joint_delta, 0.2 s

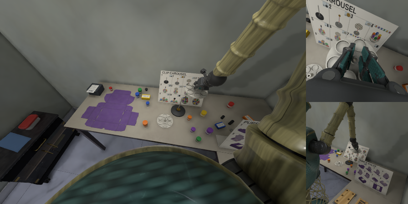R joints 154 15 -21 134 -12 23 0, 634 -452 287, 63 -14 -77, -23 -97 0, 21. Torso joints 715. Base. Camera 127 -16 780, 64 -12 -76, -19 -98 0

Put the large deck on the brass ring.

R474452545522548532517479 B500500500
